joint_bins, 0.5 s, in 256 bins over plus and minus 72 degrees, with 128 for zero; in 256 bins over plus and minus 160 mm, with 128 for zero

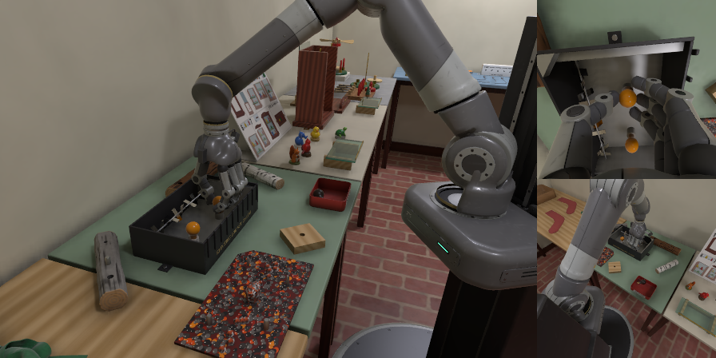R joints 46 34 25 98 -34 60 -171, 565 -256 59, 1 -1 -100, -78 63 -1, 25, tips 0 -23 178, 30 16 178, 0 25 177, -30 17 178. Torso joints 624. Base. Camera 618 625 528, -18 -89 -43, -98 19 2

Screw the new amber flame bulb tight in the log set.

127 128 127 128 128 128 131 17 128 131 125 128 128 128 128 128 128 128 128 128 128 128 128 128
